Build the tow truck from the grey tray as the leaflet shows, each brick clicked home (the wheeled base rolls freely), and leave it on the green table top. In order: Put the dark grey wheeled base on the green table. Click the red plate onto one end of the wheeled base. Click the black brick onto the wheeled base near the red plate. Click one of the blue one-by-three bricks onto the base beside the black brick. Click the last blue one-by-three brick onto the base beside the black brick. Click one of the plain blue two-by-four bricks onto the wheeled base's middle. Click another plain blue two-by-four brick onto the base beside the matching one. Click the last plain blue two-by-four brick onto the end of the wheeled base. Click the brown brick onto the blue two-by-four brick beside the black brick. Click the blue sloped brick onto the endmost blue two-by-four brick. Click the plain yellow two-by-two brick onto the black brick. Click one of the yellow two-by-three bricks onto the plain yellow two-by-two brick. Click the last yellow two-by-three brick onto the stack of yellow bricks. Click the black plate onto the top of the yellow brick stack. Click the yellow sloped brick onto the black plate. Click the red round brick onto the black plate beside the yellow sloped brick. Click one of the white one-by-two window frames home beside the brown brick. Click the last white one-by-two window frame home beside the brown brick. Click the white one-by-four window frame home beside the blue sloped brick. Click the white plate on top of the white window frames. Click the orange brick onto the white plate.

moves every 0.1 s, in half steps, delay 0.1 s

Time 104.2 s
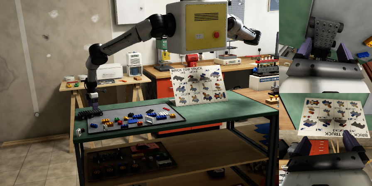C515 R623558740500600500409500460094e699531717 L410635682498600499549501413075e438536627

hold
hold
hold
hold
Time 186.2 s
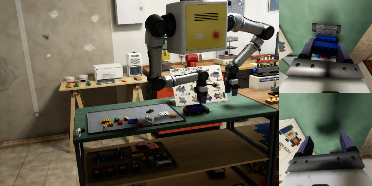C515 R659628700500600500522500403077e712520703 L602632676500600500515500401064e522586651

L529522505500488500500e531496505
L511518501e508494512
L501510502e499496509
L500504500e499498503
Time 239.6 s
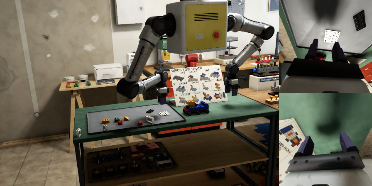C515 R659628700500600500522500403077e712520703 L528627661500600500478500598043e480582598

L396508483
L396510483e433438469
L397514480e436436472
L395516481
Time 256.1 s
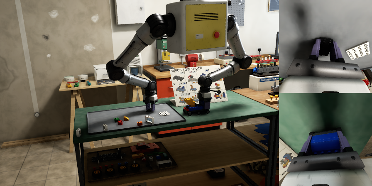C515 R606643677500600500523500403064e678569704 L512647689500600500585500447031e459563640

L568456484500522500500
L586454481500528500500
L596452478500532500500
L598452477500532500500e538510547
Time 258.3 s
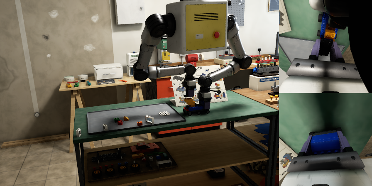C515 R606643677500600500523500403064e678569704 L580620673500600500523500403031e498571668

L479508473
L481510479
L493508492
L501508502
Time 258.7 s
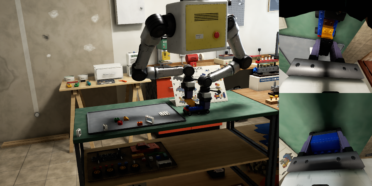C515 R605643677500600500523500403064e678569704 L576621670500600500523500403031e495572666

L503506501
R498500501 L500506500
R496500499501500502500 L499510498
L502514499
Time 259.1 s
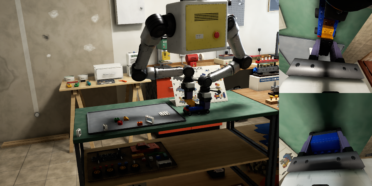C515 R606643677500600500523500403064e678569704 L577623670500600500523500403031e495572666

R496500499 L502518499499500498500
R493500498 L502520499
L502520499
L502520499
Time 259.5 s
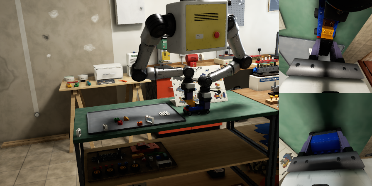C515 R606643677500600500523500403064e678569704 L577623670501600500523500403031e495572666

hold
R496500499 L502514499
L500508500500500500500
R498500501 L500504500
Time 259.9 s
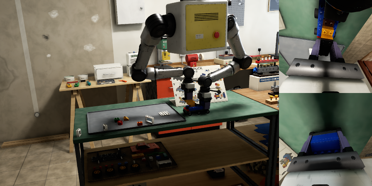C515 R606643677500600500523500403064e678569704 L577624670501600500523500403031e495572666

R500500500 L500500500
R500500500500500500500 L500500500501500502500
hold
hold
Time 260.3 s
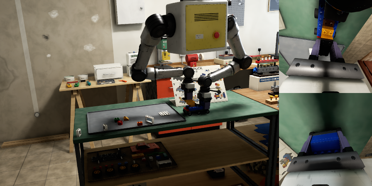C515 R606643677500600500523500403064e678569704 L577624670500600500523500403031e495572666

hold
L500500500500500500510
L500500500500500500505
hold
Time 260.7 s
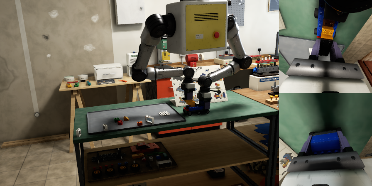C515 R606643677500600500523500403064e678569704 L577624670500600500523500403031e495572666

hold
hold
hold
L500498500
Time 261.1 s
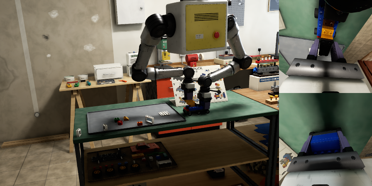C515 R606643677500600500523500403064e678569704 L577624670500600500523500403036e495572666

L500484500
L494472500
L472470497
L441476492
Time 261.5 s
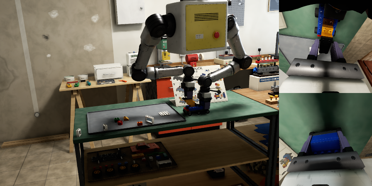C515 R606643677500600500523500403064e678569704 L576620670500600500523500403036e495571666

L412492486500502500500
L396506483500502500507
L391516480
L391520482500502500500e401456448
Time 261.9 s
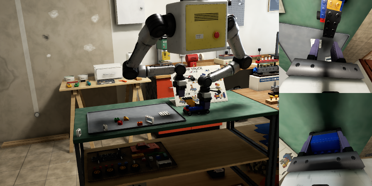C515 R606643677500600500523500403064e678569704 L560618667500600500522500402036e478566661

L391522482e407450446
L390522485
L391522482
L391522482500502500500
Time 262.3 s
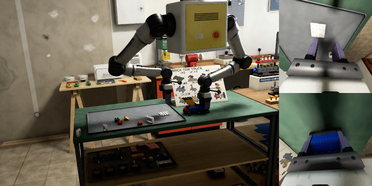C515 R606643677500600500523500403064e678569704 L536622663500600500521500402043e458557649

L391524482
L392526484500502500500
L394528484
L394530484501502502500e461450445
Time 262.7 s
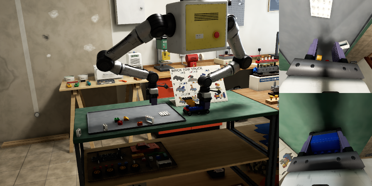C515 R605643677500600500523500403064e678569704 L513627660501600500520500402043e444546633

L392530484501502502500
L392528484
L394528484498502501500
L400528484
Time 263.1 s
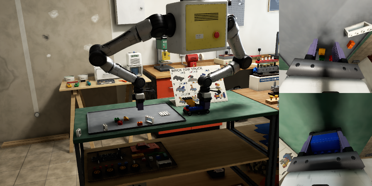C515 R606643677500600500523500403064e678569704 L491634656500600500519500402043e437536621

L416526487
L434522490
L460520494
L480516496
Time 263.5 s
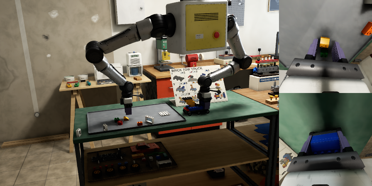C515 R605643677500600500523500403064e678569704 L472639653500600500518500402043e435531615

L493510498
hold
hold
hold
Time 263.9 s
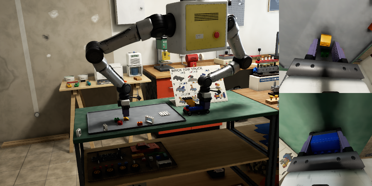C515 R606643677500600500523500403064e678569704 L469641652500600500518500402043e435531615

hold
L502514499
L502528499
L503532501
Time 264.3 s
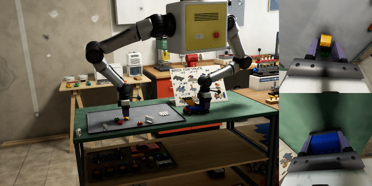C515 R605643677500600500523500403064e678569704 L469642652500600500518500402043e436532615

L501526502
L500520500
L500514500
L500508500
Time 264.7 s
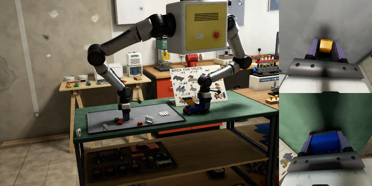C515 R606643677500600500523500403064e678569704 L470648653500600500518500402043e437536618

hold
hold
L500500500502500499460
L500500500502500499460
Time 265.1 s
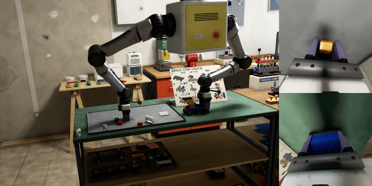C515 R606643677500600500523500403064e678569704 L470649653500600500518500402043e437536618

L500500500500500500460
L500500500
hold
L500500500500500500465
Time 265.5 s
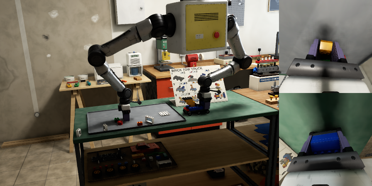C515 R606643677500600500523500403064e678569704 L470649653500600500518500402036e437536618

hold
hold
L500498500
L504486501e496490501
L513472502e494484500
